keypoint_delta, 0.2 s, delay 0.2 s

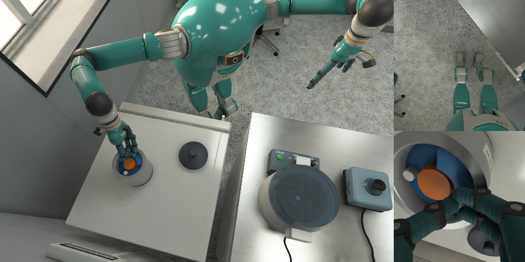R -265 739 282, 14 95 -27, 4 27 96, 0, tips 0 -9 143, 12 2 144, -12 6 146. L 425 586 492, 0 100 0, -85 0 -52, 126, tips 0 75 145, 12 -74 147, -12 -74 147. Base. Camera 878, -3 90 44, 100 3 0

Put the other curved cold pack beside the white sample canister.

R500499500500499494501502507t500489502i500499500m500499500 L500500500 B500500500
